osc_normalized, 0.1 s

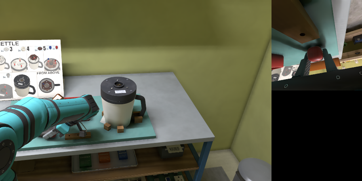R 449 -205 37, 44 60 -67, -81 59 0, 32. Base. Camera -412 10 811, 67 -51 -54, -57 -82 7

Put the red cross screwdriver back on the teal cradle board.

[0.000, 0.000, 0.000, 0.000, 0.000, 0.000, 0.46, 0.000, 0.000, 0.000]
